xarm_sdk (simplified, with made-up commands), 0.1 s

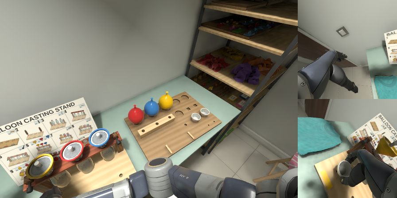R 219 333 896, 0 0 -100, 58 82 0, 52, tips 15 12 124, 24 80 125, 6 78 125, -10 43 56, -22 42 51. L 161 684 1244, 0 -1 -100, -60 -80 0, 96, tips 15 12 123, 21 -106 124, 4 -106 125, -13 -107 122, -28 -104 102. Base. Camera 113 -6 1547, 71 -10 -70, -13 -99 0
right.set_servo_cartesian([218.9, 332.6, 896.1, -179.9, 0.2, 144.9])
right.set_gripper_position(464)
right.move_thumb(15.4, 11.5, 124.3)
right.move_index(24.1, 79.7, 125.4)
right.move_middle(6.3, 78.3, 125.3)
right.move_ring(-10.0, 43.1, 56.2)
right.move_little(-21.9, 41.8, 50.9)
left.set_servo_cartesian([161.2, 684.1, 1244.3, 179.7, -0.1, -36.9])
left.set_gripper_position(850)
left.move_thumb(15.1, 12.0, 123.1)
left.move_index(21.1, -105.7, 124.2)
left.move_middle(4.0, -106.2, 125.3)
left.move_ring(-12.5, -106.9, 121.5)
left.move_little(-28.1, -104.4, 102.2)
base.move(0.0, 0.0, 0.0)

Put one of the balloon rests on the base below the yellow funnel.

right.set_servo_cartesian([218.3, 336.3, 888.2, -180.1, 0.0, 144.8])
right.set_gripper_position(333)
right.move_thumb(16.1, 27.3, 122.4)
right.move_index(23.7, 72.4, 125.0)
right.move_middle(6.3, 70.8, 123.5)
right.move_ring(-10.2, 42.6, 55.8)
right.move_little(-21.5, 41.8, 50.9)
left.set_servo_cartesian([161.4, 683.9, 1244.4, 179.7, -0.1, -36.9])
base.move(0.0, -0.1, 0.0)
